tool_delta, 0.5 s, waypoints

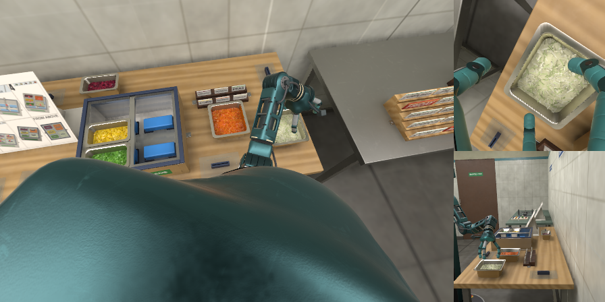R 283 648 441, 30 95 6, -94 31 -17, 113, tips 0 -65 153, 56 32 152, -56 32 152. Base. Camera 782, 0 91 41, 100 0 0

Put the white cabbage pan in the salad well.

R496518550501501501499t500500500i500500500m500500500 B500500500
